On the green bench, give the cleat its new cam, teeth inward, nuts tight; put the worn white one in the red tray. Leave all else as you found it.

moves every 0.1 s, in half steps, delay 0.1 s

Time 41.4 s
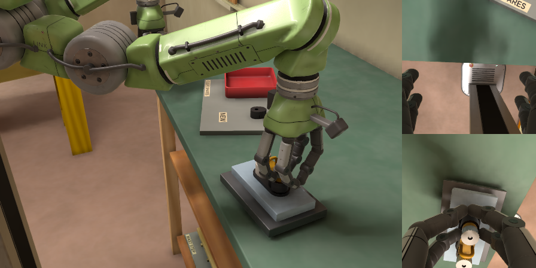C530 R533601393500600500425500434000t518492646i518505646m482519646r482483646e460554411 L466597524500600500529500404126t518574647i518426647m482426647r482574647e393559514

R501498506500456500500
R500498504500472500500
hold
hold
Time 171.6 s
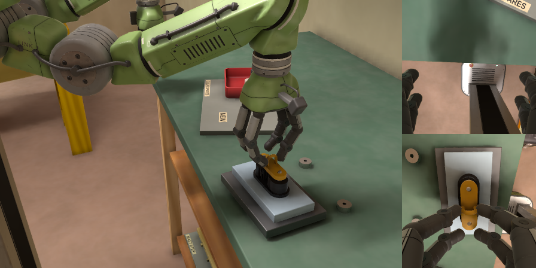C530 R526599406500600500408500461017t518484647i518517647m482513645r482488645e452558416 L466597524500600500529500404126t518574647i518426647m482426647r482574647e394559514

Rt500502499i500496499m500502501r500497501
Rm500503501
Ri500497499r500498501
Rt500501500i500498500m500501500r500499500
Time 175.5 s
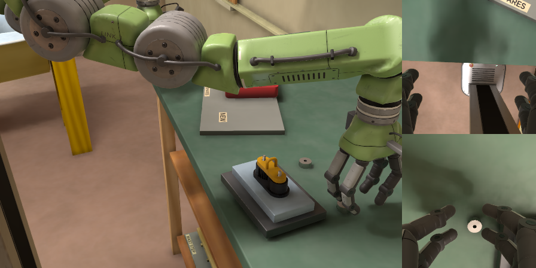C530 R563611390500600500408500462034t518475647i518525647m482525646r482475646e487550406 L466597524500600500529500404126t518574647i518426647m482426647r482574647e393559514

R496496505502482499500
R494496506502462499500
R494496506499456498500
R495496507499454498500
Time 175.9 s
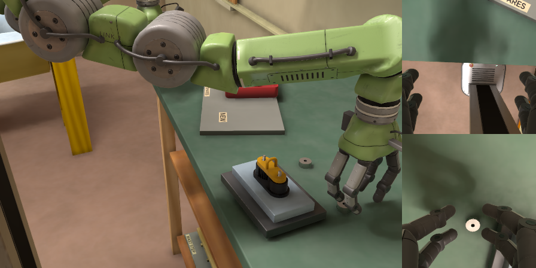C530 R562611390500600500418500442034t518475647i518525647m482525646r482475646e486550406 L466597523500600500529500404126t518574647i518426647m482426647r482574647e393559514

R495496507500454500500
R495498507500458500500
R498498504499474498500
hold
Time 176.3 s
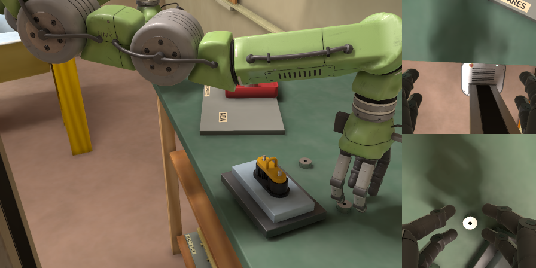C530 R562610392500600500438500421034t518475647i518525647m482525646r482475646e486550407 L466597524500600500529500404126t518574647i518426647m482426647r482574647e393559514

R498496501500500500500
hold
hold
R496516500
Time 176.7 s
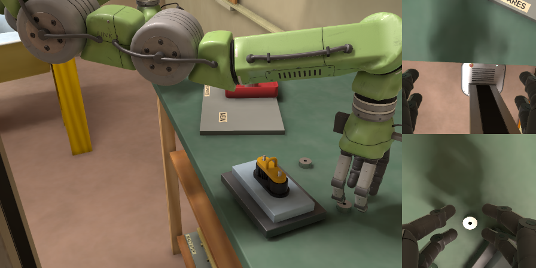C530 R562611392500600500438500421034t518475647i518525647m482525646r482475646e486549407 L466597524500600500529500404126t518574647i518426647m482426647r482574647e393559514

R496532500
R497532499
R499522498
R496512500
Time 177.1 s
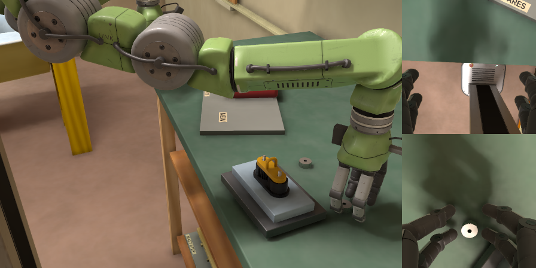C530 R562617391500600500438500421034t518475647i518525647m482525646r482475646e486552407 L466597524500600500529500404126t518574647i518426647m482426647r482574647e393559514

hold
R497498502
hold
Rt500504499i500497499m500498500r500502500
Rt500506499i500494499m500496500r500504500
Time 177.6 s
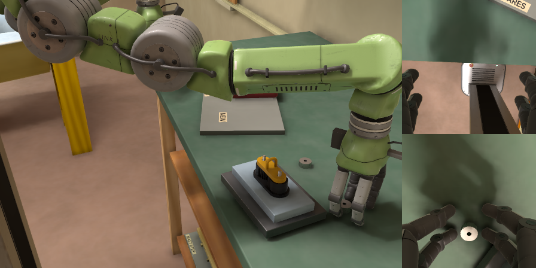C530 R562617391500600500438500421033t518476647i518525647m482525646r482476646e486552407 L466597524500600500529500404126t518574647i518426647m482426647r482574647e393559514

Rt500506500i500495500r500504500
Rt500504500i500496500m500496500r500504500
Rt500503500i500496500m500496500r500504500
Rt500501500i500499500m500499500r500501500
Rt500507498i500490497m500491497r500509497
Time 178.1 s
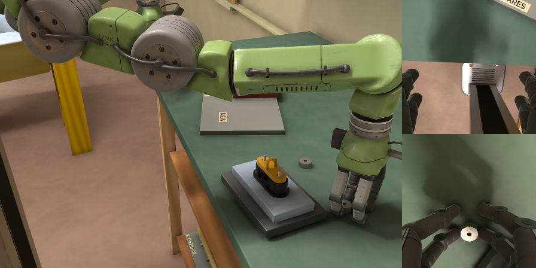C530 R562618391500600500438500421020t518482646i518519646m482520646r482481646e486552407 L466597524500600500529500404126t518574647i518426647m482426647r482574647e393559514

Rt500514494i500481492m500481492r500519492
Rt500517492i500476489m500475489r500525489
Rt500494502i500506503m500499501r500500501
Rm500500502
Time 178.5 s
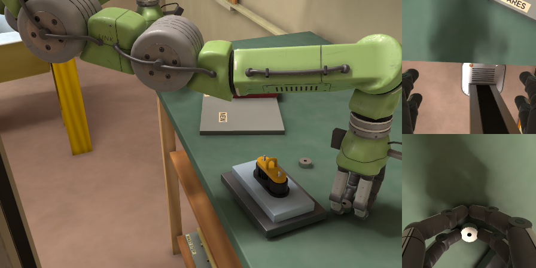C530 R562618391500600500438500421000t518493642i518505641m482517645r482483645e486552407 L466597524500600500529500404126t518574647i518426647m482426647r482574647e393559514

Rr500500502
hold
R498494501m500498500r500502500
R497478502500506500500r500503500
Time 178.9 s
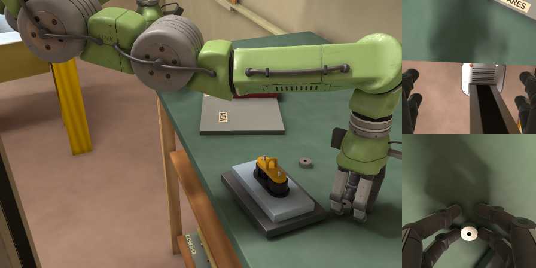C530 R562617391500600500438500421018t518483646i518517647m482519648r482481648e486552407 L466597524500600500529500404126t518574647i518426647m482426647r482574647e393559514

R494460501500514500500m500497499r500503499
R484444500500518500500
R472434500500522500500r500503499
R459424501500528500500m500496499
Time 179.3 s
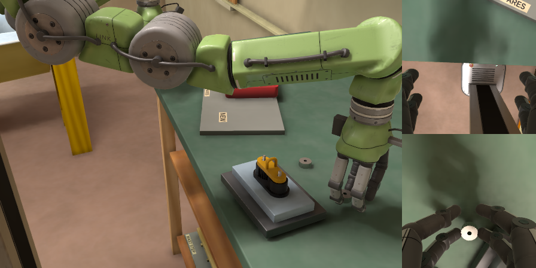C530 R560608391501600500430501428018t518483646i518517647m482518647r482482648e483550407 L466597523500600500529500404126t518574647i518426647m482426647r482574647e393559514

R445422502501532502500r500504499
R427440501501532502500r500504498
R413466502501532502500m500496498
R418486502499528503500
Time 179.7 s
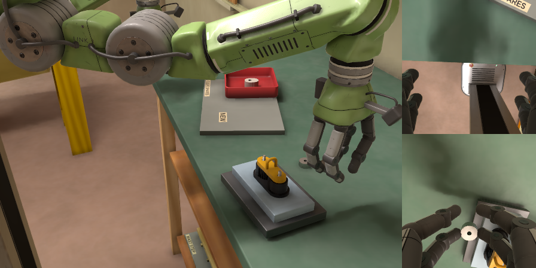C530 R547594391502600500416502446018t518483646i518517647m482518647r482482647e471551408 L466597524500600500529500404126t518574647i518426647m482426647r482574647e394559514

R431496501499522503500m500495498r500504498
R445502502501516502500r500505498
R459504501502514503500
R475504501
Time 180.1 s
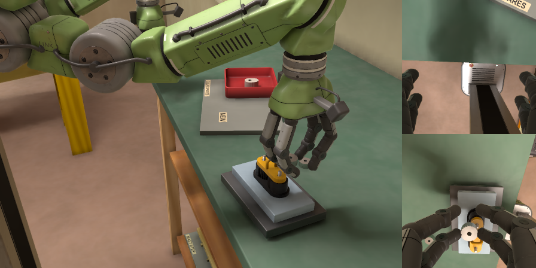C530 R533594392502600500408502460018t518483646i518517647m482518647r482482646e460554410 L466597524500600500529500404126t518574647i518426647m482426647r482574647e394559514

hold
Rm500495498r500505499
Rm500494498
Rr500506499
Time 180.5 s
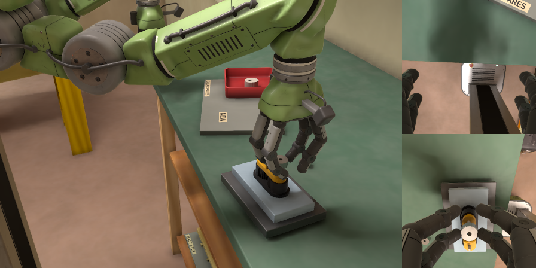C530 R531594392500600501407500462018t518483646i518517647m482518647r482482647e460554410 L466597524500600500529500404126t518574647i518426647m482426647r482574647e394559514

hold
R498502501497500499500
R498508501
R498516501r500507498
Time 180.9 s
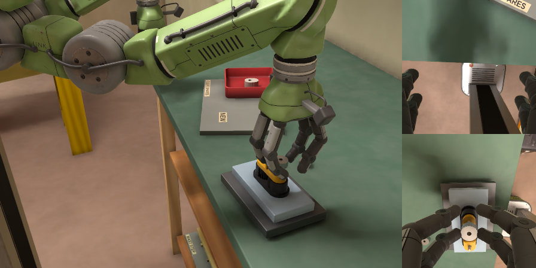C530 R531595392500600500407500462018t518483646i518517647m482518647r482482647e460554410 L466597524500600500529500404126t518574647i518426647m482426647r482574647e394559514

R498518501
R498518501
Rm500494498
Rr500507497
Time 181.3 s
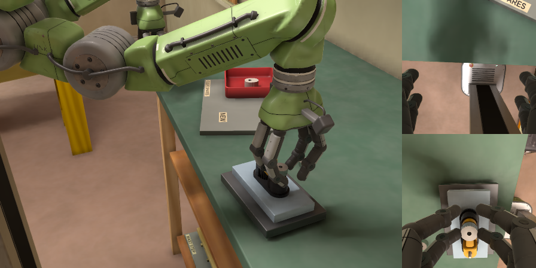C530 R531599392500600500407500462018t518483646i518517647m482518647r482482647e459557411 L466597524500600500529500404126t518574647i518426647m482426647r482574647e394559514

Rm500493498
R497500499
Rr500507498
hold
Rt500494500i500506500m500499499r500501498
Rm500501499r500500498
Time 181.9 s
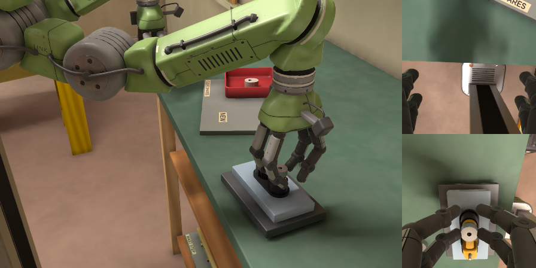C530 R531599392500600500407500462020t518482646i518518647m482518647r482482646e459557411 L466597524500600500529500404126t518574647i518426647m482426647r482574647e394559514

Rm500502499r500499498
Rm500502499r500499499
Rm500503500r500499500
Rm500503501r500498501
Rm500503501r500497501
Rr500497501
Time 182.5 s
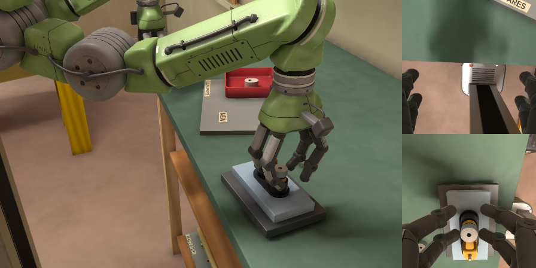C530 R531599391500600500407500462030t518477646i518523647m482522646r482478646e459557411 L466597524500600500529500404126t518574647i518426647m482426647r482574647e394559514

Rr500498501
R502500496
R510502485
R507502496503500501500
R495500531
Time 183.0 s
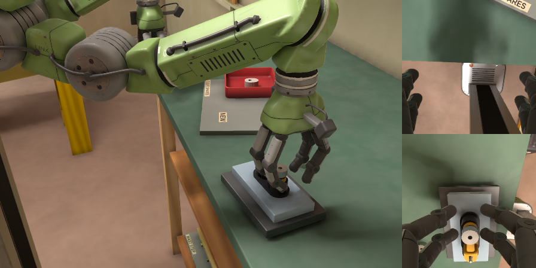C530 R533599390500600500407500462030t518477646i518523647m482523646r482477647e461557410 L466597524500600500529500404126t518574647i518426647m482426647r482574647e394559514

R481500539
R472498519
R481496488
R504498459
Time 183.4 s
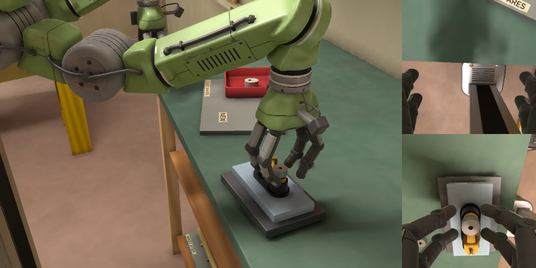C530 R529599394500600501407500462030t518477646i518523647m482523647r482477647e457558411 L466597524500600500529500404126t518574647i518426647m482426647r482574647e394559514

R520500458
R526500480
R515500514
R493498543
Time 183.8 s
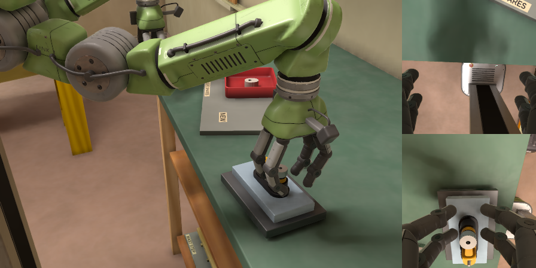C530 R534600389500600501407500462030t518477646i518523647m482523647r482476647e462556409 L466597523500600500529500404126t518574647i518426647m482426647r482574647e394559514

R474496543
R468496521
R479496487
R502498457
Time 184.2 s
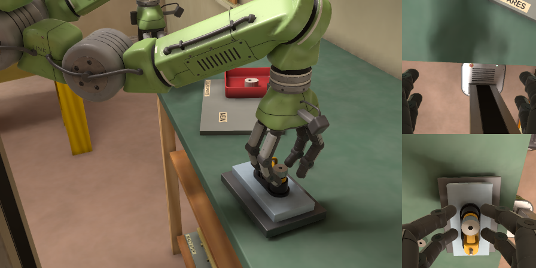C530 R529599395500600501407500462030t518477646i518523647m482524647r482477647e457558411 L466597524500600500529500404126t518574647i518426647m482426647r482574647e394559514

R521502457
R528502481
R515500514
R491496545
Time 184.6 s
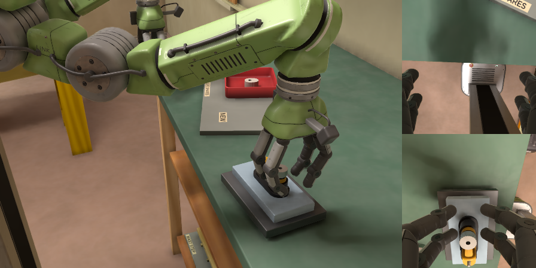C530 R534600390499600501407500462030t518477646i518523647m482523647r482476647e462556409 L466597523500600500529500404126t518574647i518426647m482426647r482574647e394559514

R474496543
R468496521
R480498486
R502500457
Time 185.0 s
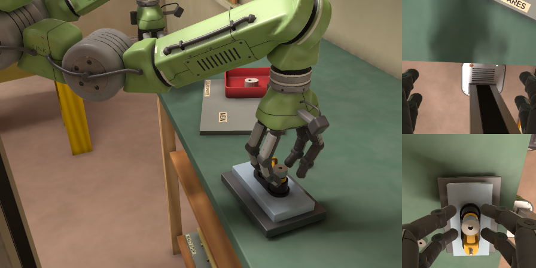C530 R529599395500600501407500462030t518477646i518523647m482524647r482477647e457558411 L466597524500600500529500404126t518574647i518426647m482426647r482574647e394559514

R521500457
R527500479
R515500514
R491498545
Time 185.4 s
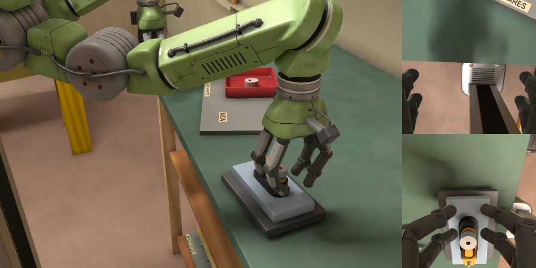C530 R534600390499600501407500462030t518477646i518523647m482523647r482476647e462556409 L466597523500600500529500404126t518574647i518426647m482426647r482574647e394559514

R472496544
R467496522
R481496488
R504500456
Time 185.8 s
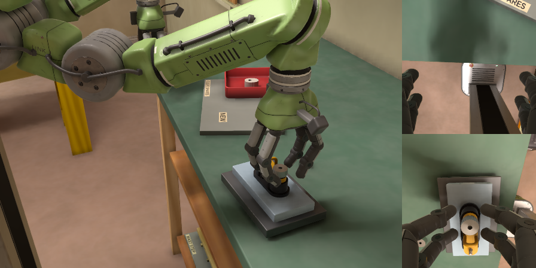C530 R529599395500600501407500462030t518477646i518523647m482524647r482477647e457558411 L466597524500600500529500404126t518574647i518426647m482426647r482574647e394559514

R521502457
R527500479
R515498514
R491498545
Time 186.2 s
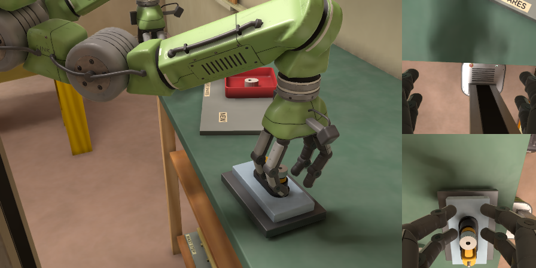C530 R534600389499600501407500462030t518477646i518523647m482523647r482476647e462556409 L466597523500600500529500404126t518574647i518426647m482426647r482574647e394559514

R472496544
R468496521
R480498486
R504500456
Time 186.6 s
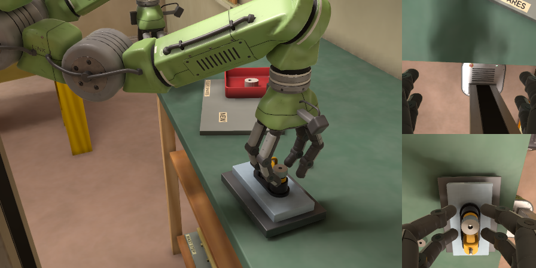C530 R529599395500600500407500462030t518477646i518523647m482524647r482477647e457558411 L466597524500600500529500404126t518574647i518426647m482426647r482574647e394559514

R521500457
R527500479
R515500514
R491498545
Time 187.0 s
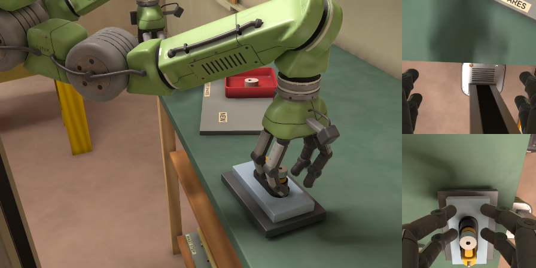C530 R534600390499600501407500462030t518477646i518523647m482523647r482476647e462556409 L466597523500600500529500404126t518574647i518426647m482426647r482574647e394559514

R477496544
R480496517e485500506
R490498492e496496498
R501502481e505496493
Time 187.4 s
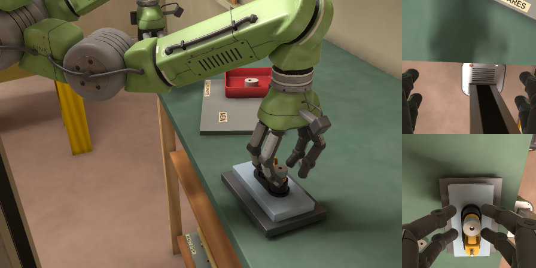C530 R531599394500600501407500462030t518477646i518523647m482524647r482477647e459557411 L466597524500600500529500404126t518574647i518426647m482426647r482574647e394559514

R504502484e506498494
R502500492e503498498
Re502500499
hold
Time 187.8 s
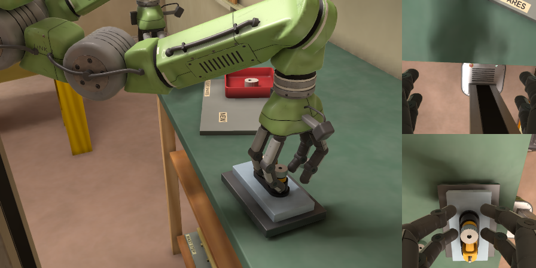C530 R532600392500600501407500462030t518477646i518523647m482523647r482477647e459556410 L466597523500600500529500404126t518574647i518426647m482426647r482574647e394559514

hold
hold
R506498490497502499500
R511496484
